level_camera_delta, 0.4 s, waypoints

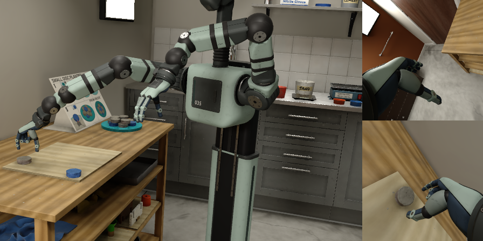R -565 487 1459, 1 100 1, -98 1 19, 44, tips 13 0 104, 12 77 105, 6 36 62, -9 34 55. L -84 271 1188, 0 100 0, 68 0 74, 81, tips 13 10 103, 18 -89 104, 3 -89 105, -11 -90 102. Base. Camera 549, 1 23 97, 100 -6 0

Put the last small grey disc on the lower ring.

R495501487500498500499t500500500i500500500m500500500r500500500 L500500500500500500500 B500500500
